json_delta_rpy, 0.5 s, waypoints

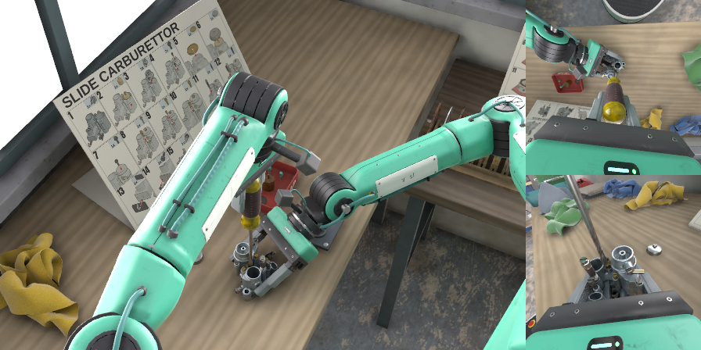R 560 -60 20, 29 84 -46, 94 -33 0, 75. L 558 -59 248, 9 0 -100, 3 100 0, 31. Base. Camera 139 433 1053, 40 -51 -76, -79 -61 -1

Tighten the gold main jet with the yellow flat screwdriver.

{"right": {"position": {"x": 0.4, "y": -0.2, "z": 0.0}, "rotation": {"roll": 0.0, "pitch": 0.1, "yaw": -0.1}, "grip": 0.59}, "left": {"position": {"x": -0.5, "y": 0.0, "z": 6.4}, "rotation": {"roll": 0.5, "pitch": 0.7, "yaw": -13.0}, "grip": 0.00}, "base": {"forward": -0.1, "left": 0.2, "turn_left": 0.0}}
